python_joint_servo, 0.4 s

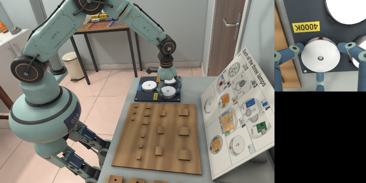R joints -19 42 88 -4 42 -35, 508 187 32, -1 0 -100, 54 84 -1, 77, tips 0 -45 146, 40 23 146, -42 24 146. Torso joints 264. Base. Camera 584 -547 617, -25 75 -61, 97 20 -14
arm.servo_j([-0.338, 0.742, 1.538, -0.075, 0.731, -0.610])
arm.gripper.move(0.077)
arm.move_thumb(0.000, -0.045, 0.146)
arm.move_index(0.040, 0.023, 0.146)
arm.move_middle(-0.042, 0.024, 0.146)
torso.move(0.264)
base.move(0.000, 0.000, 0.000)

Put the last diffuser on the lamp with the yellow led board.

arm.gripper.move(0.086)
arm.move_thumb(0.000, -0.051, 0.146)
arm.move_index(0.043, 0.025, 0.146)
arm.move_middle(-0.044, 0.025, 0.147)
